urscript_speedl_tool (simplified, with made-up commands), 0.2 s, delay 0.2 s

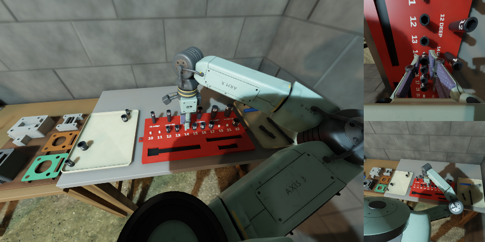R 19 397 366, 1 100 0, -13 0 99, 19. Base. Camera 460, 0 73 69, 100 0 0

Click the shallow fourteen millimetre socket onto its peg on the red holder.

speedl(in_tool([0.005, -0.002, 0.023, 0.00, 0.00, 0.00]), a=5)
rq_move(255)
set_base([0.000, 0.000, 0.00])
